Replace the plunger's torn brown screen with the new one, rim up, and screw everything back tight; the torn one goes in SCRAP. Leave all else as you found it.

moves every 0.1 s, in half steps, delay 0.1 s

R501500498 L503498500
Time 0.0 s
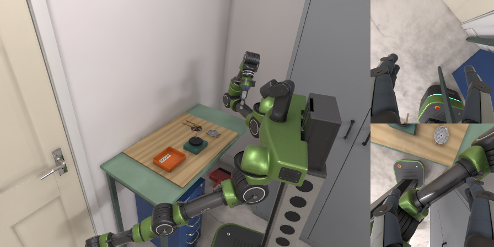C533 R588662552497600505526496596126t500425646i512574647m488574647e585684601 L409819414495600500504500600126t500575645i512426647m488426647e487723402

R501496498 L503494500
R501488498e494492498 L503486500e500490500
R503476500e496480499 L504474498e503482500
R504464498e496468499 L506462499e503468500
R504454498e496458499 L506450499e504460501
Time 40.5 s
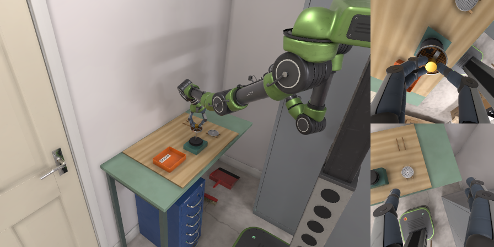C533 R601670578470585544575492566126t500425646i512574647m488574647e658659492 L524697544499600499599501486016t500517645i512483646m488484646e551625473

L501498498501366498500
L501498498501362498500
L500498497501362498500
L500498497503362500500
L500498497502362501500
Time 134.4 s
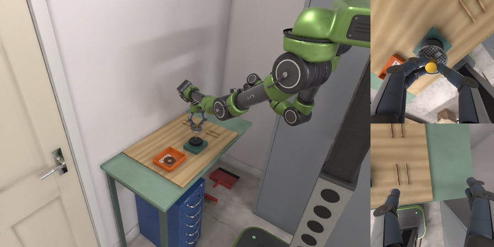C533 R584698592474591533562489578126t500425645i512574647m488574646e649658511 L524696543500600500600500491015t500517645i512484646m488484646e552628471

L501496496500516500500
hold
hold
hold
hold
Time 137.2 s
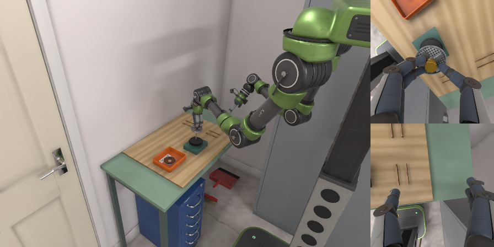C533 R584698592474591533562489578126t500425645i512574647m488574646e649658511 L523696544500600501472500596025t500522645i512479646m488479647e568648450

Lm500505500
Lt500496500i500504500
Lt500501500i500504500m500501499
L500500497500502500500t500499500i500501500m500502499
L501500498500512500500t500494498i500503499m500506498
L502500497500550500500t500488496i500506498m500509498
L502500497500592500500t500487495i500509497m500511497
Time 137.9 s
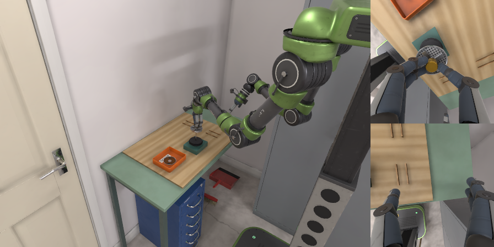C533 R584698592474591533562489578126t500425645i512574647m488574646e649658511 L523696544500600500474500596018t500519646i512483647m488483647e568648450

L502498497500622500500m500511496
L502498497500634500500t500488495i500509496m500511496
L502498497501638498500
L502498497501640498500
L502498497501638498500
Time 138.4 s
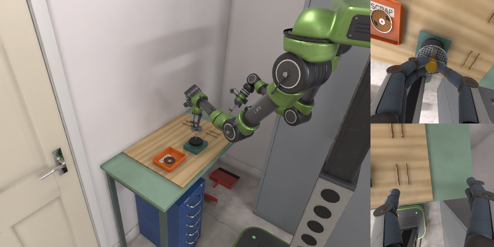C533 R584698592474591533562489578126t500425645i512574647m488574646e649658511 L524696544499600499553501585015t500517645i512484646m488484647e561643456

L502498497501638498500
L501498496500638497500
L504496495498630499500
L504496495498592499500
L504496495500548500500
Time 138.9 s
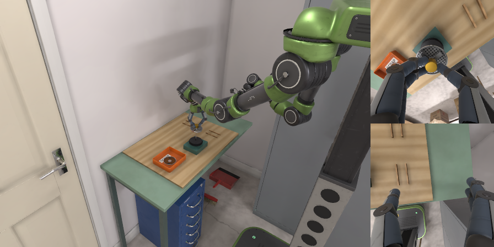C533 R584698592474591533562489578126t500425645i512574647m488574646e649658511 L524696543500600500600500499015t500517645i512484646m488484647e552628471

Lt500491497i500508498m500510497
Lt500492497i500506498m500508497
hold
Lt500494498i500505498m500506498
Lt500498499i500502499m500502499
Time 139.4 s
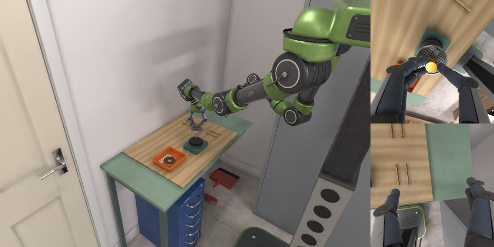C533 R584698592474591533562489578126t500425645i512574647m488574646e649658511 L524696543500600500598500478016t500517645i512484646m488484647e551624474

L501498498500494500500t500501500i500499500m500499500
L501498498500456500500t500502500i500498500m500498500
L500498497500410500500t500503500i500497500m500497500
L500500497500376500500
L500498497501364498500
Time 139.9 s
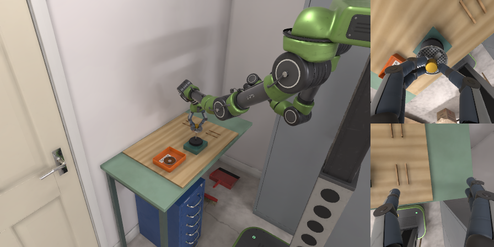C533 R584698592474591533562489578126t500425645i512574647m488574646e649658511 L524696544499600499600501509022t500520645i512481646m488481647e552628471

L501498498503362500500m500498500
L500498497503360500500i500499500
L501498498502360501500
L500498497502360501500
L501498498502362501500t500501500
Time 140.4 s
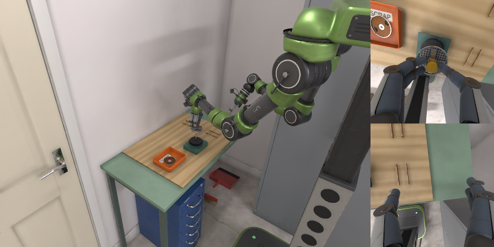C533 R584698592474591533562489578126t500425645i512574647m488574646e649658511 L524696544500600499542501591025t500521645i512480646m488479647e561643456

L500498497503368500500
L500498500503408500500
L500498500503452500500
hold
hold
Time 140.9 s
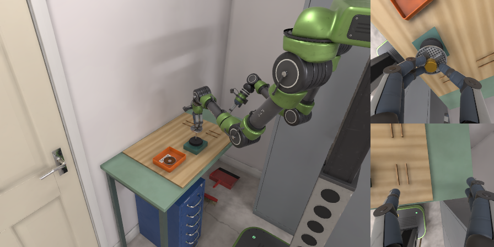C533 R584698592474591533562489578126t500425645i512574647m488574646e649658511 L523696544501600500472500596026t500522645i512479646m488479647e568648450

hold
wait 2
L501500496
L502500494
hold
hold
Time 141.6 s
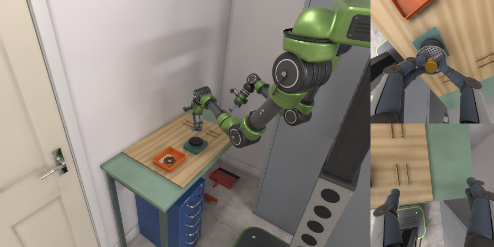C533 R584698592474591533562489578126t500425645i512574647m488574646e649658511 L524696544500600500472500596026t500522645i512479646m488479647e568648450

hold
L501498498500498500500t500497500i500504500m500505499
Lt500496500m500506499
Li500504501m500505500
Lt500496500i500504500m500504500
L500498497500504500500t500501500i500505500m500499500
L500500497500512500500t500498499i500503499m500502499
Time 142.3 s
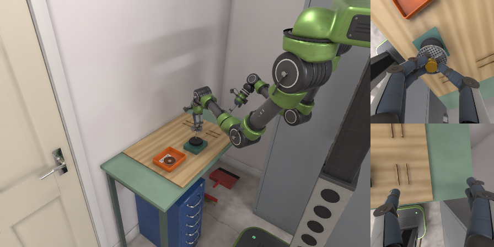C533 R584698592474591533562489578126t500425645i512574647m488574646e649658511 L524696544500600500471500596019t500519645i512483647m488483647e568648450

L501500496500550500500t500493498i500505498m500506498
L502500497500592500500t500488496i500507497m500508497
L502498497500624500500t500491497i500506497m500506498
L502498497501636498500i500507497m500507498
L502498497503638500500t500491497
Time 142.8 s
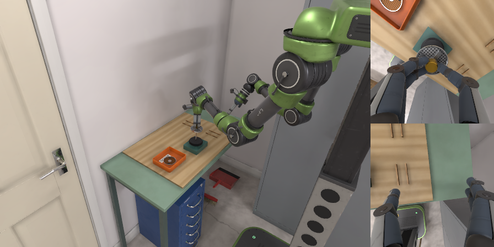C533 R584698592474591533562489578126t500425645i512574647m488574646e649658511 L524696544500600499515501599016t500518645i512484646m488484646e565646452

L502498497503638500500t500490496i500508497m500508497
L502498497501638498500t500489496i500509497m500509497
L502498497501638498500m500510497
L501498496500638497500t500489496
L502496494498630499500
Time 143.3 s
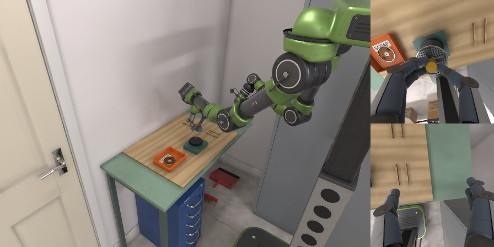C533 R584698592474591533562489578126t500425645i512574647m488574646e649658511 L524697543499600500592501538016t500517645i512485646m488484646e555635464

L504496495498592499500
L504496495500548500500
hold
hold
hold
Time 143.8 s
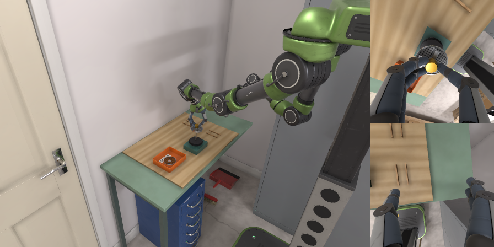C533 R584698592474591533562489578126t500425645i512574647m488574646e649658511 L524696543500600500598500478016t500517645i512485646m488484646e551624474

hold
hold
L501496498
hold
hold
hold
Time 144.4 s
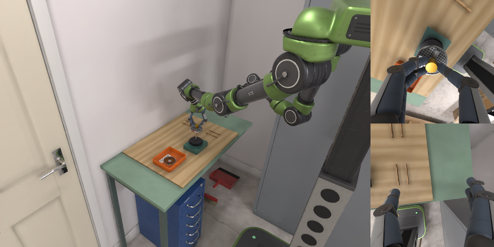C533 R584698592474591533562489578126t500425645i512574647m488574646e649658511 L524696543500600500598500478016t500517645i512485646m488484646e551624474

Lt500492497i500507497m500507497
L502496497501494498500t500497499i500502499m500503499
L501496498500456500500t500501500i500499500m500499500
L500498500500410500500t500502500i500498500m500498500
L500498497500376500500t500503500i500497500m500497500
L501498496501364498500t500502500
